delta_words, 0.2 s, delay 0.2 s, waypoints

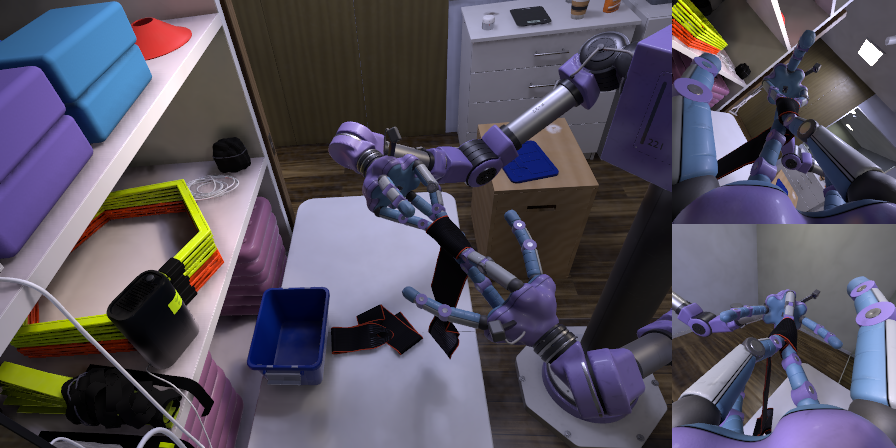R 94 590 580, 53 14 -84, -71 61 -35, 0, tips 0 -11 182, 116 0 177, 0 7 182, -116 0 177. L 131 607 515, -54 -18 83, -4 -97 -23, 0, tips 0 9 183, 115 0 177, 0 -8 183, -116 0 177. Camera 1140, -10 69 71, 99 15 0

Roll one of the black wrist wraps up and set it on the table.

R tipnear 1 tipleft 1t500515492i500500500m500482491r499500500 L tipaway 0t500484492i500500500m500518491r500500500
